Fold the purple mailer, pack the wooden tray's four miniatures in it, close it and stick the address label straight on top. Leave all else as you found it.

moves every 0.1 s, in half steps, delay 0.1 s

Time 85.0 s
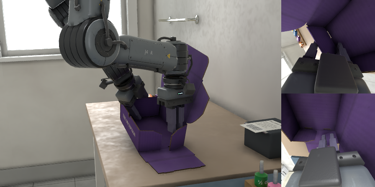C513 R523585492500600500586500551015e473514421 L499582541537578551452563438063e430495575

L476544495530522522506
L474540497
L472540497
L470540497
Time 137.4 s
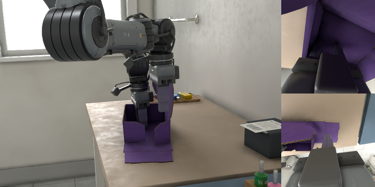C513 R514566483504600500520499402000e471508403 L498598547505600501519500402045e432496572

hold
hold
hold
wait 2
R502500496
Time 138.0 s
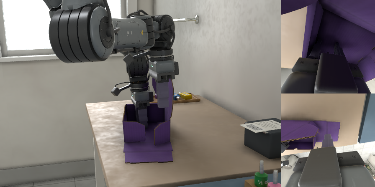C513 R514564484504600500520499402000e473509404 L498598547505600501519500402045e432496572

hold
hold
hold
R491544505508512485500
R482586512516522470500
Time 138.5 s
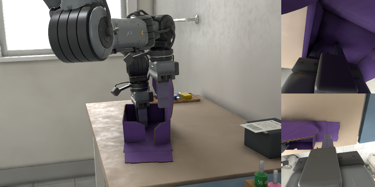C513 R514564484504600500520499402000e473509404 L498598547505600501519500402045e432496572

R484602512520522468500
R498596520522518470500
R495566542514510482500
R495532560507504495500
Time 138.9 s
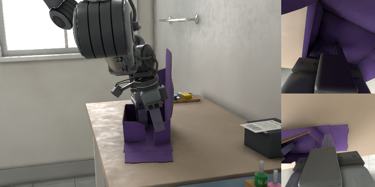C513 R511585488527596510505509401000e484507399 L498598547505600501519500402045e432496572

R492510566504500500500
R487502557506498501500
R492500551510496499500
R496500550514496500500
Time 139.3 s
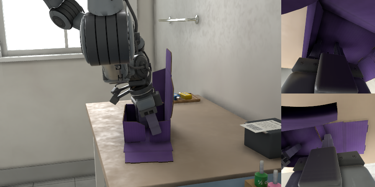C513 R509589501529595514504514401000e484511410 L498598547505600501519500402045e432496572

R504500549514496500500
R513498546514496500500
R524498537510496501500
R527500523506498501500
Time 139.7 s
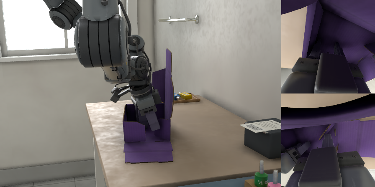C513 R510589513529592525507524403000e480513415 L498598547505600501519500402045e432496572

R519500512
hold
hold
hold
R504500498
